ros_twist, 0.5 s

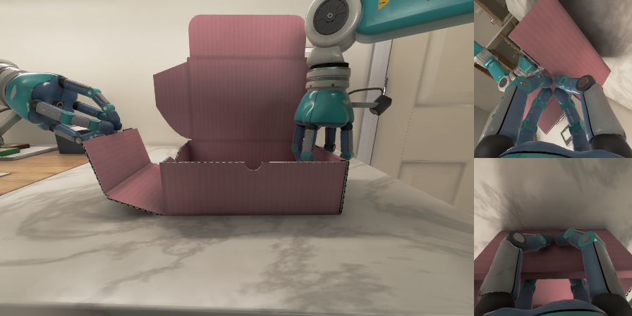R 501 -91 37, -1 0 -100, -77 63 1, 11, tips 0 -12 121, 13 0 121, 0 12 121, -12 0 121. L 462 240 113, 11 -91 -39, -5 39 -92, 8, tips 0 11 123, 10 0 123, 0 -10 123, -11 0 123. Base. Head 6 15. Camera 170 10 144, 96 10 -26, 10 -99 0

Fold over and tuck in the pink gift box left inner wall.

right_twist: {linear: {x: 0.000, y: 0.000, z: 0.000}, angular: {x: 0.00, y: 0.00, z: 0.00}}
right_gripper: {position: 0.000}
right_thumb: {thumb_x: 0.000, thumb_y: 0.000, thumb_z: 0.000}
right_index: {index_x: 0.000, index_y: 0.000, index_z: 0.000}
right_middle: {middle_x: 0.000, middle_y: 0.000, middle_z: 0.000}
right_ring: {ring_x: 0.000, ring_y: 0.000, ring_z: 0.000}
left_twist: {linear: {x: 0.015, y: -0.119, z: 0.055}, angular: {x: 0.08, y: 0.00, z: 0.00}}
left_gripper: {position: 0.009}
left_thumb: {thumb_x: 0.000, thumb_y: 0.000, thumb_z: 0.000}
left_index: {index_x: 0.000, index_y: 0.000, index_z: 0.000}
left_middle: {middle_x: 0.000, middle_y: 0.000, middle_z: 0.000}
left_ring: {ring_x: 0.000, ring_y: 0.000, ring_z: 0.000}
cmd_vel: {linear: {x: 0.000, y: 0.000}, angular: {z: 0.000}}
head: {pan: 0.00, tilt: 0.00}
